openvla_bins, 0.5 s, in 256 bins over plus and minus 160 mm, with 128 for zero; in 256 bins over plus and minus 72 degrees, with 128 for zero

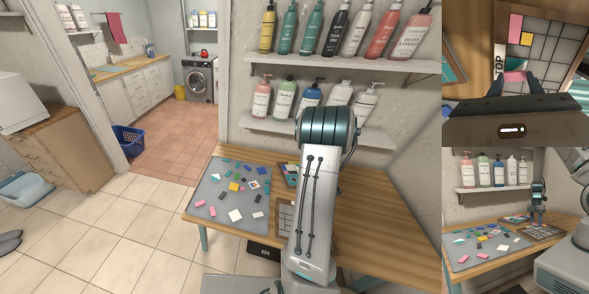R 377 278 761, 0 78 63, -5 63 -78, 49. Base. Camera 749, 0 -78 -62

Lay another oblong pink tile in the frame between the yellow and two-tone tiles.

157 140 127 128 143 139 107 128 128 128
